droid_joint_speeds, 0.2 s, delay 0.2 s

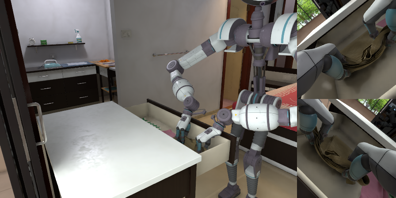R joints 56 47 -89 109 5 -52 76, 560 -111 722, 7 2 -100, 97 25 7, 4, tips 22 41 154, 29 65 156, 7 65 154. L joints 45 40 -76 107 3 -59 71, 566 62 717, 7 -2 -100, -98 17 -7, 0, tips 22 -46 154, 32 -64 155, 5 -62 155. Torso joints 547. Base. Camera 1387 784 1394, -51 -80 -30, -84 55 -3

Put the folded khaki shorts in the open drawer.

[0.01, 0.01, 0.01, 0.01, 0.03, 0.01, -0.01, 1.00, 0.000, 0.000, 0.000, 0.000, 0.000, 0.000, 0.000, 0.000, 0.000, 0.01, 0.00, 0.00, 0.01, 0.00, -0.01, 0.00, 1.00, 0.000, 0.000, 0.000, 0.000, 0.000, 0.000, 0.000, 0.000, 0.000, -0.003, 0.000, 0.000, 0.00]
